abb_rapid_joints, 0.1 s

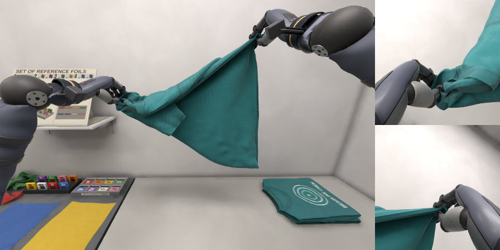R joints 127 46 -78 87 43 -43 55, 628 -209 1561, 94 17 -31, 30 6 95, 0, tips 12 53 118, 23 55 125, 3 60 126, -12 51 122, -28 53 110. L joints 81 42 -25 98 59 -64 16, 625 221 1382, 71 -33 -61, -56 25 -79, 0, tips 21 -50 119, 19 -67 127, 3 -58 126, -13 -53 122, -27 -54 109. Torso joints 676. Base. Head 0 16. Camera 144 0 1435, 96 0 -28, 0 -100 0
T_ROB_R: MoveAbsJ [126.7,45.8,-77.6,87.3,42.5,-42.7,54.6], vmax, fine, tool0;
T_ROB_R: g_MoveTo 0.0;
T_ROB_R: Set_thumb [12.3,53.5,118.3];
T_ROB_R: Set_index [23.0,55.2,125.1];
T_ROB_R: Set_middle [2.7,60.3,125.9];
T_ROB_R: Set_ring [-12.3,51.3,121.7];
T_ROB_R: Set_little [-27.8,53.3,109.7];
T_ROB_L: MoveAbsJ [80.7,42.1,-25.0,98.5,59.4,-63.8,15.9], vmax, fine, tool0;
T_ROB_L: g_MoveTo 0.0;
T_ROB_L: Set_thumb [21.2,-50.3,119.1];
T_ROB_L: Set_index [18.7,-66.8,127.1];
T_ROB_L: Set_middle [3.4,-57.9,125.5];
T_ROB_L: Set_ring [-12.8,-52.7,121.6];
T_ROB_L: Set_little [-27.0,-54.5,109.2];
Set_torso [676.0];
Set_base [0.0,0.0,0.0];
Set_head [-0.1,16.1];

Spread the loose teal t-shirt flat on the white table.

T_ROB_R: MoveAbsJ [127.3,45.0,-77.5,86.1,43.3,-42.9,53.8], vmax, fine, tool0;
T_ROB_R: Set_thumb [20.4,77.9,102.2];
T_ROB_R: Set_index [19.2,33.1,114.0];
T_ROB_R: Set_middle [4.6,45.2,118.9];
T_ROB_R: Set_ring [-12.3,51.8,121.7];
T_ROB_R: Set_little [-27.7,54.0,109.7];
T_ROB_L: MoveAbsJ [80.0,42.1,-25.1,98.9,59.6,-63.8,15.7], vmax, fine, tool0;
T_ROB_L: Set_thumb [20.6,-76.2,102.3];
T_ROB_L: Set_index [19.9,-34.5,113.8];
T_ROB_L: Set_middle [4.5,-46.5,119.5];
T_ROB_L: Set_ring [-12.7,-52.6,121.6];
T_ROB_L: Set_little [-27.0,-54.4,109.2];
